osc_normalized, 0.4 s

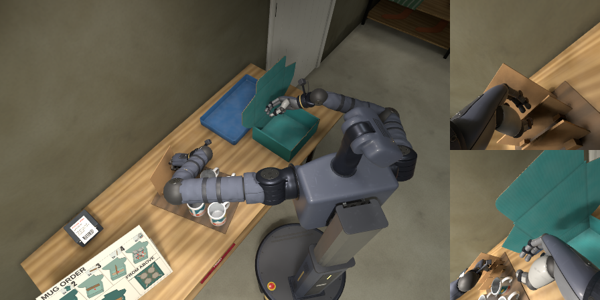R 498 111 314, -32 88 -36, 91 17 -38, 24, tips 15 27 124, 24 66 125, 6 66 125, -10 40 66, -22 40 59. L 418 573 102, -11 31 -94, -53 -82 -21, 16, tips 15 -31 124, 24 -62 125, 6 -63 125, -10 -40 66, -22 -39 59. Base. Camera -395 408 1451, 54 -5 -84, -17 -98 -6

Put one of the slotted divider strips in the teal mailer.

[0.002, 0.002, 0.003, 0.000, 0.000, 0.000, 0.49, 0.000, 0.000, 0.000, 0.000, 0.000, 0.000, 0.000, 0.000, 0.000, 0.000, 0.000, 0.000, 0.000, 0.000, 0.000, 0.001, 0.002, -0.108, 0.000, 0.000, 0.000, 0.66, 0.000, 0.000, 0.000, 0.000, 0.000, 0.000, 0.000, 0.000, 0.000, 0.000, 0.000, 0.000, 0.000, 0.000, 0.000, 0.000, 0.000, 0.000]
